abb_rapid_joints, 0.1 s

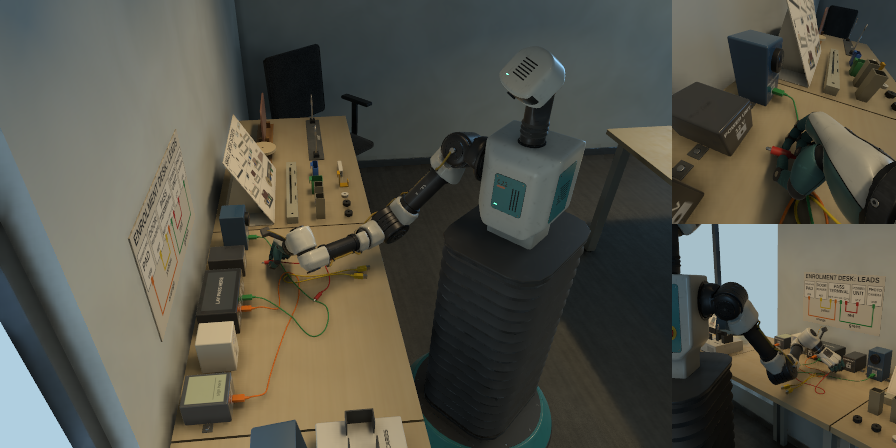R joints 22 27 77 -19 -95 127, 459 -569 26, 36 -28 -89, -61 -79 0, 2, tips 18 34 106, 18 57 108, 7 45 65, -10 42 58, -21 41 53. Torso joints 305. Base. Camera 1156 472 1048, -56 -59 -58, -72 70 -1
MoveAbsJ [22.1,27.1,76.6,-19.5,-94.6,126.5], vmax, fine, tool0;
g_MoveTo 1.8;
Set_thumb [17.9,34.1,106.2];
Set_index [18.4,56.9,108.0];
Set_middle [6.6,44.8,64.6];
Set_ring [-10.0,42.3,57.5];
Set_little [-21.3,40.7,52.6];
Set_torso [305.4];
Set_base [0.0,0.0,0.0];

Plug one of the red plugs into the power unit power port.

MoveAbsJ [27.1,26.8,68.2,-20.6,-93.3,129.0], vmax, fine, tool0;
g_MoveTo 0.0;
Set_thumb [18.9,39.6,103.7];
Set_index [19.4,51.4,105.0];
Set_middle [6.6,44.8,63.6];
Set_ring [-10.1,42.4,57.0];
Set_little [-21.3,41.7,51.6];
Set_base [-0.1,-0.1,0.0];
